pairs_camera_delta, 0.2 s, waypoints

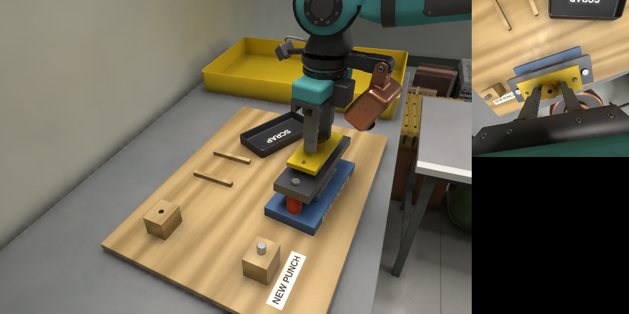R 140 -32 587, 6 80 60, 63 -50 60, 40. Camera 480, -6 -80 -60

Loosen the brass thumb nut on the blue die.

position x=+0 y=+0 z=-1 rotation rx=+0.5 ry=+6.8 rz=+5.1
